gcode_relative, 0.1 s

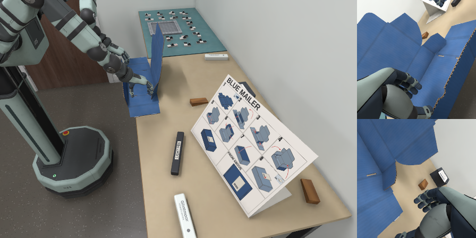R 559 -252 908, -1 -1 -100, 96 27 -1, 62, tips 12 2 104, 18 77 105, 3 77 105, -10 77 103. L 466 30 893, 9 -2 -100, -97 23 -9, 34, tips 13 -16 104, 17 -63 105, 4 -62 105, -11 -63 103. Base. Camera 598 -1027 1511, 12 69 -71, 99 -16 1

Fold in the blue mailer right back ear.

T1 G91 G1 X0.0 Y0.0 Z0.0 A0.0 B0.0 C0.0 S62.2
T2 G91 G1 X2.0 Y10.7 Z0.9 A0.0 B0.0 C0.5 S33.8
